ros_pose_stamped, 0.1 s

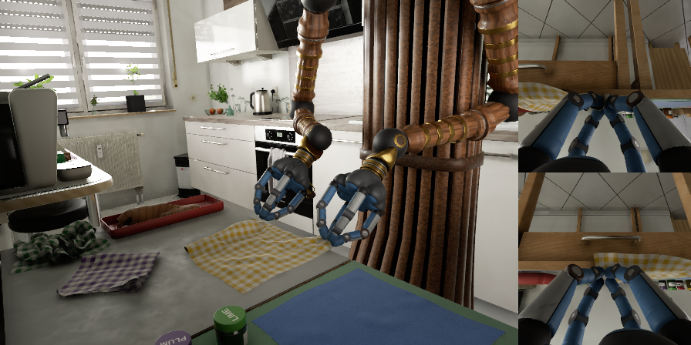R 450 -116 779, 77 0 -64, 46 71 54, 10, tips 0 -14 179, 13 0 179, 0 15 178, -15 0 179. L 447 124 778, 76 -1 -65, -45 71 -54, 5, tips 0 12 176, 12 0 176, -1 -12 175, -9 0 173. Base. Camera 1007 630 1100, -58 -79 -22, -80 60 -5
right_pose: {position: {x: 0.4496, y: -0.1155, z: 0.7789}, orientation: {x: 0.348, y: 0.837, z: 0.160, w: 0.391}}
right_gripper: {position: 0.0097}
right_thumb: {thumb_x: 0.0000, thumb_y: -0.0139, thumb_z: 0.1787}
right_index: {index_x: 0.0129, index_y: -0.0001, index_z: 0.1787}
right_middle: {middle_x: 0.0000, middle_y: 0.0154, middle_z: 0.1784}
right_ring: {ring_x: -0.0149, ring_y: -0.0004, ring_z: 0.1785}
left_pose: {position: {x: 0.4467, y: 0.1244, z: 0.7780}, orientation: {x: -0.347, y: 0.838, z: -0.164, w: 0.388}}
left_gripper: {position: 0.0048}
left_thumb: {thumb_x: 0.0000, thumb_y: 0.0122, thumb_z: 0.1764}
left_index: {index_x: 0.0123, index_y: -0.0003, index_z: 0.1762}
left_middle: {middle_x: -0.0013, middle_y: -0.0122, middle_z: 0.1752}
left_ring: {ring_x: -0.0087, ring_y: 0.0004, ring_z: 0.1732}
base: {forward: 0.0000, left: 0.0000, turn_left: 0.000}

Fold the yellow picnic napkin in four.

right_pose: {position: {x: 0.4480, y: -0.1153, z: 0.7788}, orientation: {x: 0.349, y: 0.837, z: 0.160, w: 0.390}}
right_gripper: {position: 0.0000}
right_thumb: {thumb_x: 0.0000, thumb_y: -0.0089, thumb_z: 0.1787}
right_index: {index_x: 0.0079, index_y: -0.0001, index_z: 0.1787}
right_middle: {middle_x: 0.0000, middle_y: 0.0119, middle_z: 0.1788}
right_ring: {ring_x: -0.0114, ring_y: -0.0004, ring_z: 0.1789}
left_pose: {position: {x: 0.4451, y: 0.1243, z: 0.7776}, orientation: {x: -0.347, y: 0.838, z: -0.164, w: 0.388}}
left_gripper: {position: 0.0000}
left_thumb: {thumb_x: 0.0000, thumb_y: 0.0047, thumb_z: 0.1724}
left_index: {index_x: 0.0000, index_y: 0.0000, index_z: 0.1690}
left_middle: {middle_x: 0.0000, middle_y: -0.0025, middle_z: 0.1690}
left_ring: {ring_x: -0.0025, ring_y: 0.0000, ring_z: 0.1695}
base: {forward: -0.0001, left: 0.0000, turn_left: 0.000}
